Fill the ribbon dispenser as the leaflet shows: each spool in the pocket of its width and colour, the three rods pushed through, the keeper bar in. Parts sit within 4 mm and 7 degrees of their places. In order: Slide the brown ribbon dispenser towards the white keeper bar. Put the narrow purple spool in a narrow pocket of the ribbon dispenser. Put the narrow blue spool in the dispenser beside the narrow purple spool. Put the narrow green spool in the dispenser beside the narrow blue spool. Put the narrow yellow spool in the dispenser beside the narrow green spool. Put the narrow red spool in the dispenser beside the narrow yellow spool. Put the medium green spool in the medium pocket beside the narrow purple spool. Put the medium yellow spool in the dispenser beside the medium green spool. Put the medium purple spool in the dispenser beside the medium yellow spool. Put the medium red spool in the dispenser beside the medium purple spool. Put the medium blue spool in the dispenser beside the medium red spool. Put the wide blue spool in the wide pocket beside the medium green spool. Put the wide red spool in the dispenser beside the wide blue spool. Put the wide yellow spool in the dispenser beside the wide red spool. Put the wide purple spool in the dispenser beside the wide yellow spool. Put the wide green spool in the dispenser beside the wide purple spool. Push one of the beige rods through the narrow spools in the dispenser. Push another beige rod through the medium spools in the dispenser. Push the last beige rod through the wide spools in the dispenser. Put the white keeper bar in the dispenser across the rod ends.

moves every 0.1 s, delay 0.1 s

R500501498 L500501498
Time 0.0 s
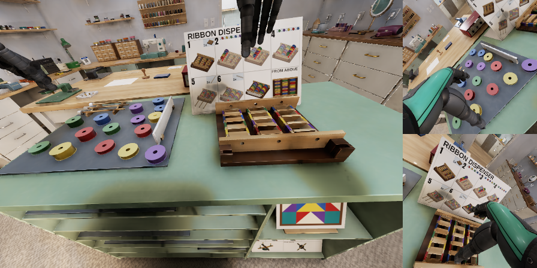C538 R524509334500600501530499595096t515488623i521606624m504606625r487607622l472604602e573502257 L409517315499600500470500405096t515512623i521394624m504394625r487393622l472396602e370533242 E517519

R499499497 L500498498
R499494496e494496501 L499494498e502491511
R499488496501500500500e494488498 L499489497501500500500e502486510
R499481496e493481495 L499483496e501479508
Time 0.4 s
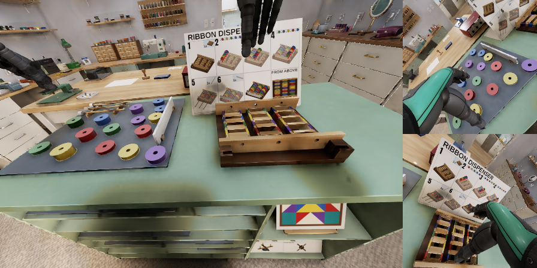C538 R524509334501600501530499595096t515488623i521606624m504606625r487607622l472604602e572500257 L409516316499600500470500405096t515512623i521394624m504394625r487393622l472396602e371534244 E518519

R499479496e491479495 L500479496e501474508
R499476496e489477496 L500476497e502471508
R499475497e487477496 L500475499500500499500e502469508
R500478498e488479497 L500476499e501468505
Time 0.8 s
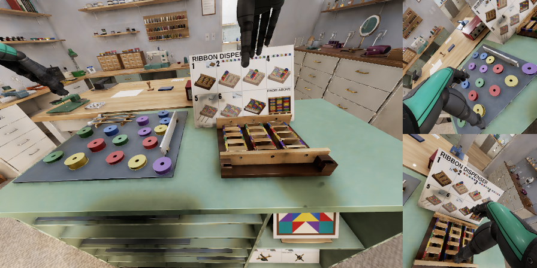C535 R526510339500600502531498595096t515488623i521606624m504606625r487607622l472604602e572500258 L411518321500600501470501405096t515512623i521394624m504394625r487393622l472396602e372536250 E517519

R500481498e489481498 L500480499e501469502
R499480498501500500500e488480498 L500479498e500468502
R499481497e488480498 L500480498e500467501
R499481497e487481499 L500480498e501467501
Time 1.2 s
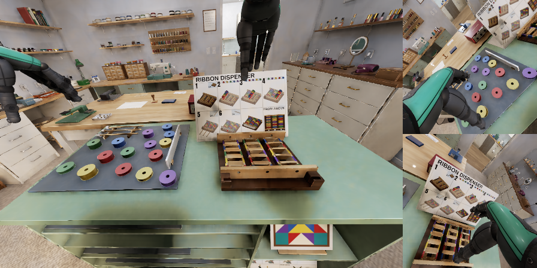C532 R528513344501600502531498595096t515488623i521606624m504606625r487607622l472604602e572502259 L413521327500600501469500405096t515512623i521394624m504394625r487393622l472396602e373538254 E517519

R500482498e486483500 L500481499e501468502
R500482498e486484500 L500481499e501469504
R500484497e486486501 L500483499e501471504
R500485497e486488502 L500484498e501472504
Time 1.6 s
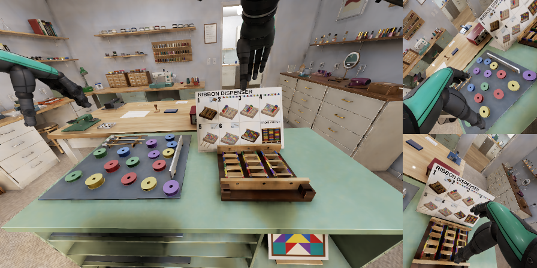C529 R529515348501600502531498595096t515488623i521606624m504606625r487607622l472604602e572503260 L415523331500600501469500405096t515512623i521394624m504394625r487393622l472396602e374538257 E517519

R499487497e486489503 L500486498e502474505
R499486498e485489503 L500485499e502474506
R499486498e485489503 L500485499e502473506
R500486497e485489503 L500485498e502472505
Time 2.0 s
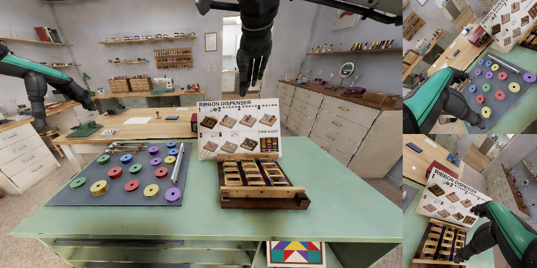C528 R531517352501600502531498595096t515488623i521606624m504606625r487607622l472604602e571503262 L416525335500600500469500405096t515512623i521394624m504394625r487393622l472396602e375539259 E517519

R500487496e485490504 L500485498e502472505
R500487497499500500500e485491504 L500486498e502472505
R499485498e483487504 L500483499e503470506
R499482497e483484503 L500480499e503467505
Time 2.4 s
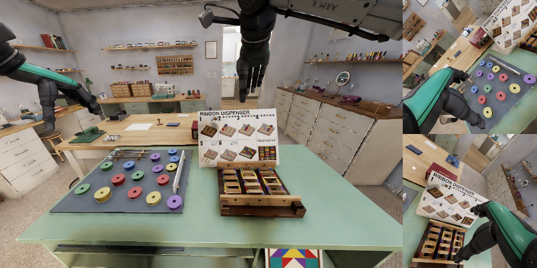C526 R532519355501600501531498595096t515488623i521606624m504606625r487607622l472604602e570505263 L417527338500600500469500405096t515512623i521394624m504394625r487393622l472396602e375540261 E517519

R500482497e484484503 L500480498e502464504
R500480497e482483503 L500479498e502461502
R500480497e481483503 L500478498500501500500e502459502
R500481497e481484503 L501480498e502460502
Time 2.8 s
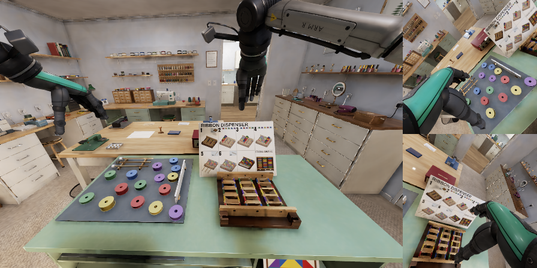C524 R533521359501600501532498595096t515488623i521606624m504606625r487607622l472604602e569506265 L419529342500600501469500405096t515512623i521394624m504394625r487393622l472396602e376540264 E517519

R500482498e480485504 L501481498e502461503
R499483498e481486504 L500482499e502461503
R499487497e483487505 L500485499500500500500e502463502
R500492496499500501500e485492506 L500490498e502469503
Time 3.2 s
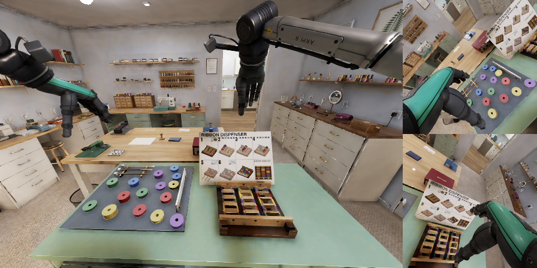C522 R534523362501600501532498595096t515488623i521606624m504606625r487607622l472604602e569507266 L420531346499600500468500405096t515512623i521394624m504394625r487393622l472396602e377541265 E517519

Re484499507 L501496497
R500501497
hold
hold
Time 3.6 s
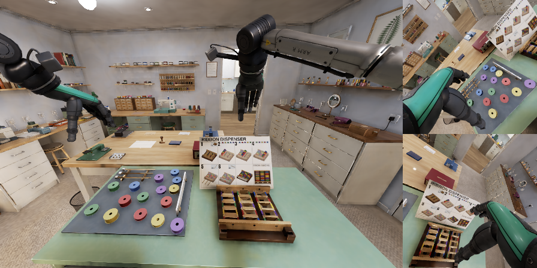C522 R535525363500600500532500595096t515488623i521606624m504606625r487607622l472604602e569508267 L420533346499600500469500405096t515512623i521394624m504394625r487393622l472396602e377542265 E517519

hold
hold
L500499497 B500501501
B501506503
